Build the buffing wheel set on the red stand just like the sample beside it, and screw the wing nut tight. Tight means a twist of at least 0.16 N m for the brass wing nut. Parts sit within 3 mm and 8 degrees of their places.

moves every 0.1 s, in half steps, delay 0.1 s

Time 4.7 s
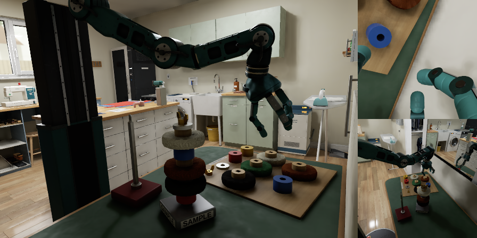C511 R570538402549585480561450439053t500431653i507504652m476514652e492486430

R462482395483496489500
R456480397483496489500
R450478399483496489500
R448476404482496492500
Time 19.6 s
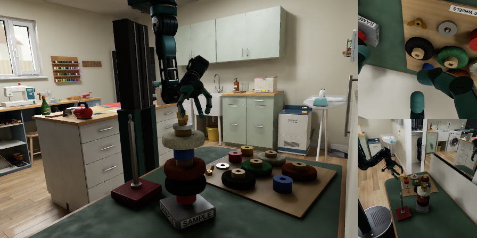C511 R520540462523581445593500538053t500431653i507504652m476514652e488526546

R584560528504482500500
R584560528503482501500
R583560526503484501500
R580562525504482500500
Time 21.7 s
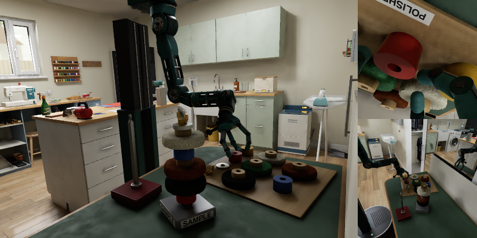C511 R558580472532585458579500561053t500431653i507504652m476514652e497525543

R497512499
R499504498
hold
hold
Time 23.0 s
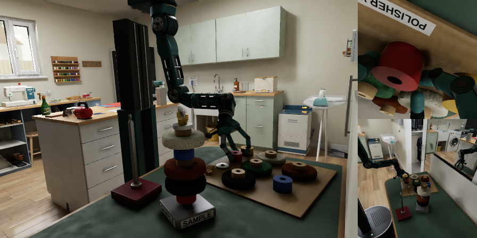C511 R557583472532585458579500561044t500443654i507504651m476514652e497525542

hold
R500490500
R498478501
R498460501
R495442498
R482428492
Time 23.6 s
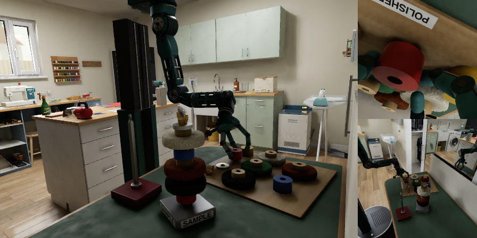C511 R557578472532585458579500561044t500444654i507504651m476514652e497525543

R466422483
R446422471
R436424462
R427432455502500499500
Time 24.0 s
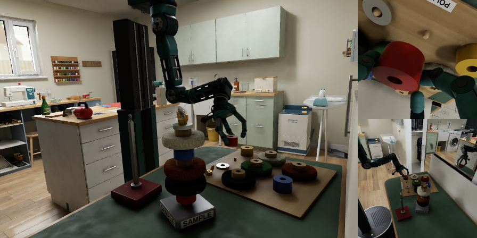C511 R550563468533585458579500561044t500444654i507504651m476514652e494525543

R423436450
R420438447
R420440447
R420444447
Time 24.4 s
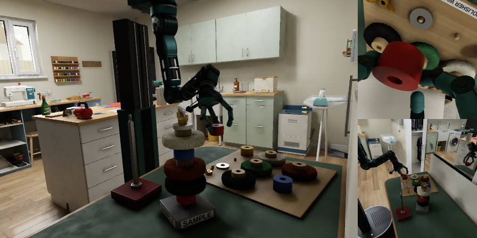C511 R533548457533585459579499561044t500444654i507504651m476514652e492525540

R417446446
R417448446
R416448444
R416450444
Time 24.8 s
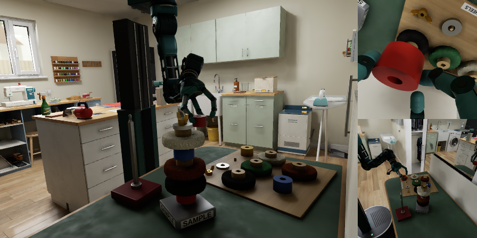C511 R518538448533585459579499561044t500444654i507504651m476514652e492524534

R416452444
R416454442
R416456442500498500500
R416456442
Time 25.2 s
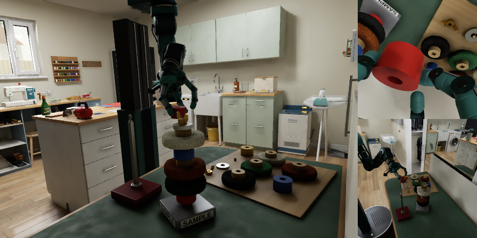C511 R501528436533585459579499561044t500444654i507504651m476514652e489521522

R415458441
R413460441
R413466441498502501500
R423478446
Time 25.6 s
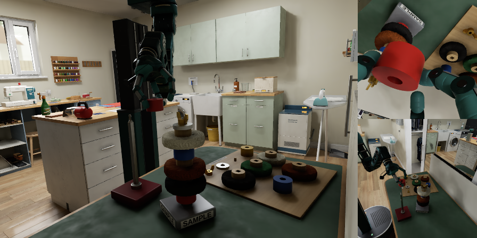C511 R483520424534585460578498562044t500444654i507504651m476514652e481514508

R438492455499502503500
R459504473
R480510486
hold
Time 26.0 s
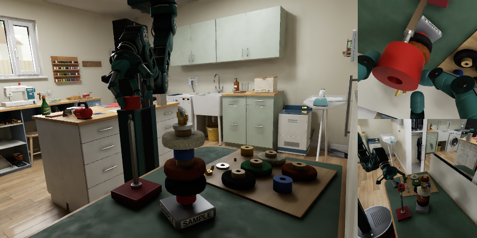C511 R470518415533585459579499562044t500444654i507504651m476514652e475509500

R500502500498502501500
hold
hold
R500502500
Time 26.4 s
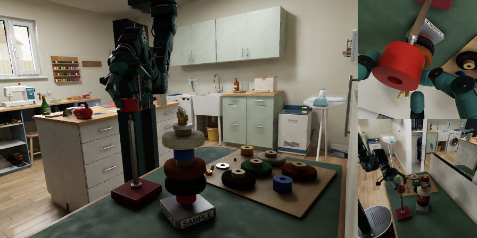C511 R469519414532585458579500561044t500444654i507504651m476514652e475509501

R500508500
R500516500
R500524500501500497500
R500532500
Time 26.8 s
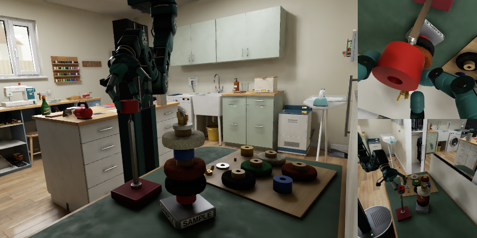C511 R469521414532585458579500561044t500444654i507504651m476514652e475510502

R498540501
R498548501
R500558500
R500570500
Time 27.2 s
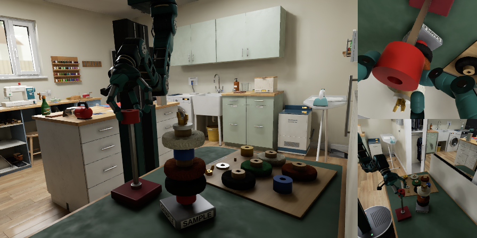C511 R469530414533585459579499561044t500444654i507504651m476514652e475513506

R500582500
R500588500498500501500
R500590500
R502590499
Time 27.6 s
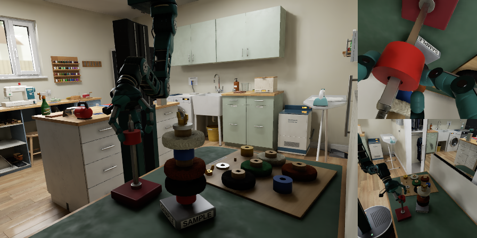C511 R469547414533585458579499561044t500444654i507504651m476514652e477516512

R502588499
R500586500
R500582500
R500568500
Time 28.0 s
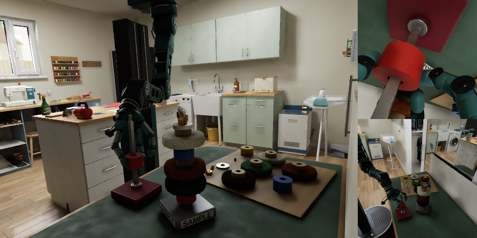C511 R469563414533585458579499561044t500444654i507504651m476514652e477517513

R500550500
R500530500
R500514500
hold
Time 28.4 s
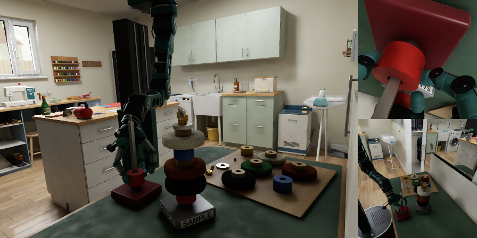C511 R469574414533585458579499561044t500444654i507504651m476514652e477517513

hold
Rt500490499i498499500
Rt500488499i496498500
Rt500488498
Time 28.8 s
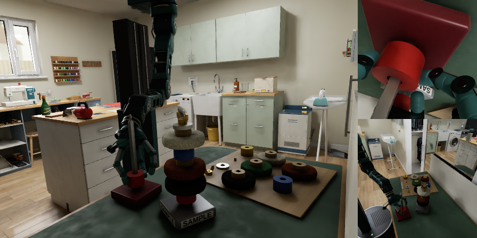C511 R469575414533585458579499561047t500440653i507504651m476514652e477517513

Rt500491499
Rt500499500i498499500
Rt500503501i500500501
Rt500505501i502501501
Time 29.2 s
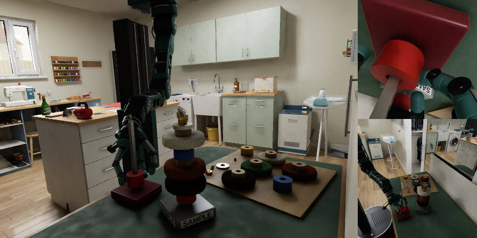C511 R469574414533585458579499561052t500430652i506503652m476514652e477517513

Ri503502501
hold
Ri503502500
hold
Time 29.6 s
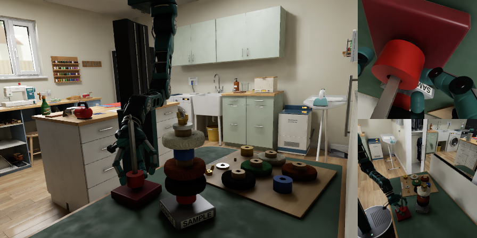C511 R469574414533585458579499561052t500434653i509505653m476514652e477517513

Ri500500499
Ri498499499
hold
R503496503i496498499
R501486508i496498500
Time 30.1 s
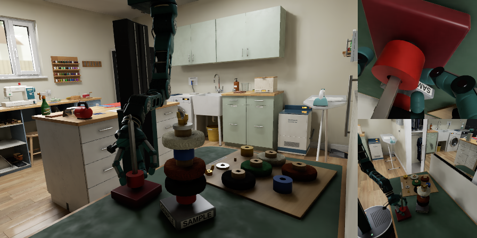C511 R469574414533585458579499561052t500434653i509505652m476514652e477517513

R497472514
R491464527t500502500i500500501
R483458545t500503500i501501500
R489460556502504499500t500503500
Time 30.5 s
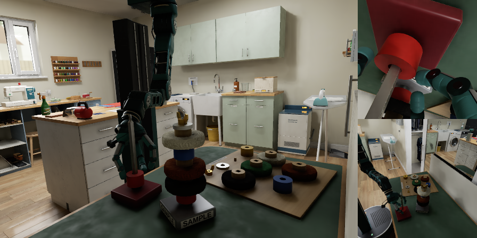C511 R468569418533585458579499561049t500435653i506503653m476514652e477520519

R516464558501510497500
R551474549501514497500t500502499
R586484533502514499500
R606492515502514499500
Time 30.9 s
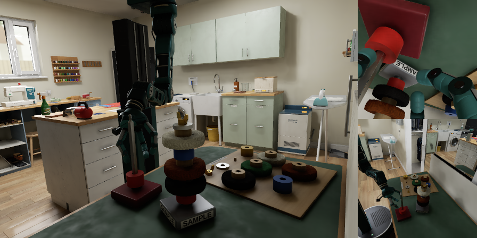C511 R471562428531584456583498556048t500438653i507504652m476514652e480523527

R615496505502512499500
R615500498502510499500
R616500494502508499500
R615502492500506500500
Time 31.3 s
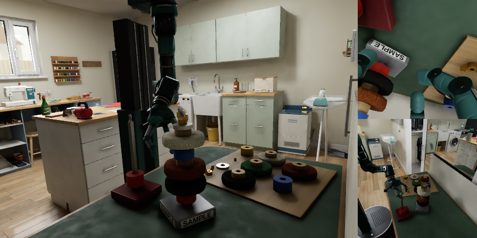C511 R493561430527585455588498548048t500439652i507504652m476514652e487523529

R615504492500506500500
R615506492500506500500
R616506490500506500500
R613510488500506500500
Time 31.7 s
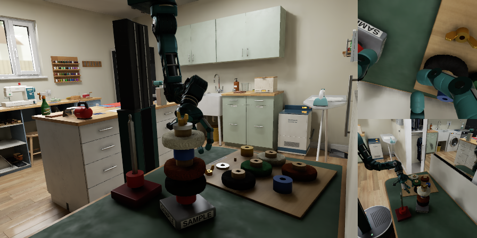C511 R517562428524585453590498544048t500439652i507504652m476514652e495521524

R613514488500506500500
R605522489500504500500
R589530491498504501500
R564536494498504501500
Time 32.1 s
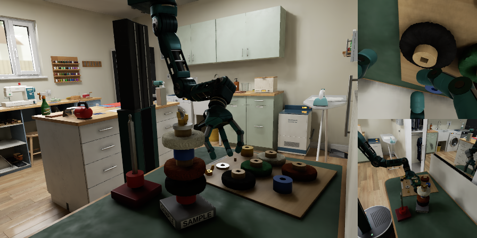C511 R542566426522585452592499540048t500439652i507504652m476514652e510514514

R535532497
R513522499
R503510501
R501502502500500500500
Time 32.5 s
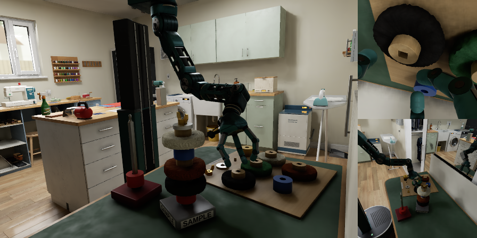C511 R549571425520585451592500538048t500439652i507504652m476514652e514511512

hold
hold
R499504498
R500510496
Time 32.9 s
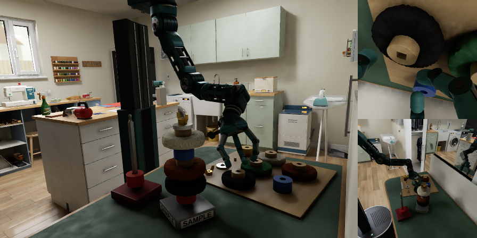C511 R549572425520585451592500538048t500439652i507504652m476514652e514511512

R499518492
R499524492
R498524494
R499520496
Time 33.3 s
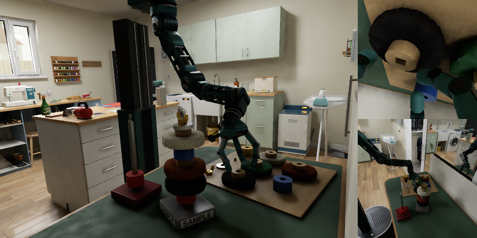C511 R549575424520585451592500538048t500439652i507504652m476514652e515510510

R497514497
R497508499
hold
R498502501
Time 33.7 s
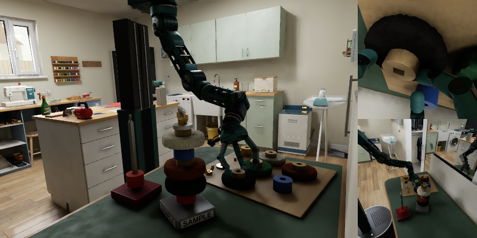C511 R548578423520585451592500538048t500439652i507504652m476514652e516509509

hold
hold
Rt500513500i497498497
Rt500514500
Rt500512500i497498497
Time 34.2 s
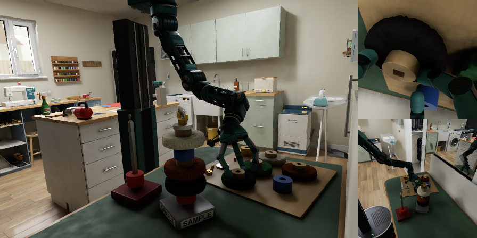C511 R548578423520585451592500538045t500442652i506504652m476514652e515509509

Rt500511500i496498497
Rt500512499i495497496
Ri493496495
hold
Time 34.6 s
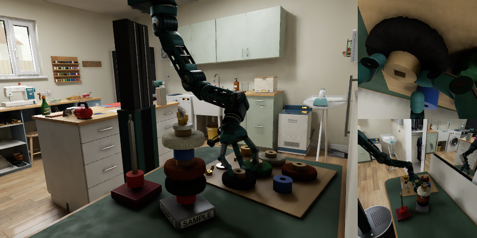C511 R548578423520585451592500538039t500450653i506503650m476514652e515509509

hold
hold
R500488500
R500476500
R498456501
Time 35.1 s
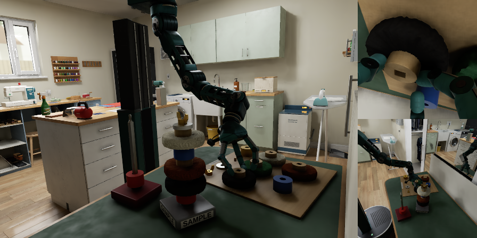C511 R548577423520585451592500538039t500451653i506503650m476514652e515509509

R494440500
R482422498503500501500
R466412496
R448408494503500501500
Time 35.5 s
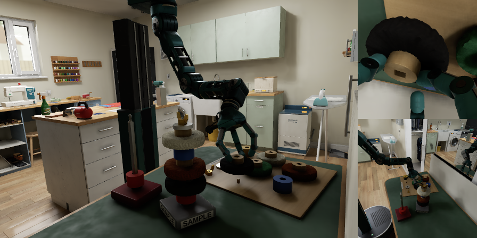C511 R546564423520585452592500538039t500451653i506503650m476514652e513511511

R435408493503498501500
R426414492503496501500
R419418490
R415424490500496500500
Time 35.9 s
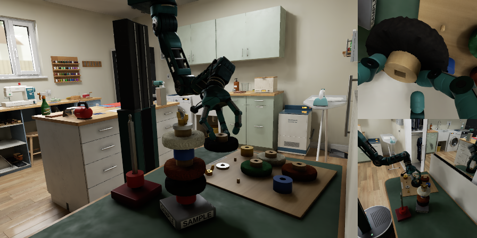C511 R530544422521586454592500540039t500451653i506503650m476514652e505514511

R410426490500494500500
R408432488500494500500
R405434487500494500500
R403438488500494500500
